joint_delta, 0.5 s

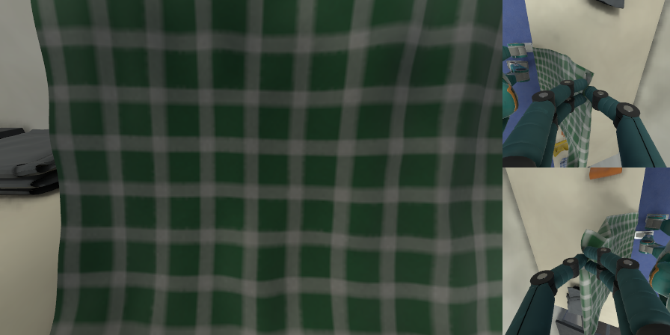R joints 148 76 -65 123 -57 103 85, 343 -151 1193, 34 0 -94, -94 0 -34, 0, tips 0 -8 146, 12 5 147, -12 4 148. L joints 148 67 -64 120 -60 104 91, 347 104 1192, 35 1 -94, 94 -1 35, 0, tips 0 6 147, 12 -7 147, -12 -6 148. Torso joints 413. Base. Head 0 26. Camera 194 0 974, 90 0 -44, 0 -100 0

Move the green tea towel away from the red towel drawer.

R497500498498497499496500t500511495i500492497m500490496 L497499498497497499497500t500487493i500510495m500510496 B516499500
